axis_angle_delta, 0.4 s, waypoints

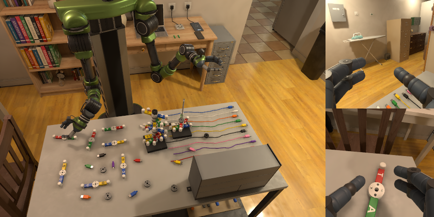R 350 -490 830, -39 -77 -50, -92 32 22, 44, tips 0 -31 145, 12 30 147, -12 30 147. L 571 437 1099, 81 58 -2, 58 -81 -14, 43, tips 0 31 145, 12 -30 146, -12 -30 146. Base. Camera 1310 -426 1837, -59 38 -72, 52 85 2

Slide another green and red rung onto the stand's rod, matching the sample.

right position: -0.4 -0.8 -4.6; gripper: 4.4; thumb: 0.0 0.1 0.0; index: 0.0 0.0 0.0; middle: 0.0 -0.1 0.0
left position: 0.0 0.0 0.0; gripper: 4.4; thumb: 0.0 0.0 0.0; index: 0.0 0.0 0.0; middle: 0.0 0.1 0.0
base: 0.0 0.0 0.0
